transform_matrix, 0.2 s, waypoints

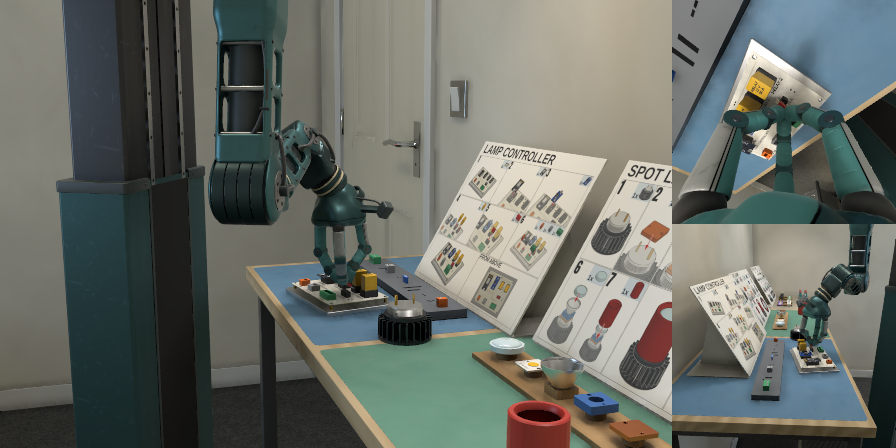R 122 246 56, 5 4 -100, -72 -69 -6, 0, tips 0 -8 150, 7 4 150, -6 4 150. Base. Camera 508 -1041 378, -29 94 -17, 96 29 -1
matrix: 0.693 -0.719 0.045 0.122 -0.721 -0.692 0.041 0.246 0.002 -0.061 -0.998 0.056; gripper: 0.000; thumb: 0.000 -0.008 0.150; index: 0.007 0.004 0.150; middle: -0.006 0.004 0.150
base: 0.000 0.000 0.000

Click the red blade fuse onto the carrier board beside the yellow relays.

matrix: 0.693 -0.719 0.045 0.122 -0.721 -0.692 0.041 0.246 0.002 -0.061 -0.998 0.055; thumb: 0.000 -0.003 0.147; index: 0.001 0.001 0.146; middle: 0.002 0.000 0.145
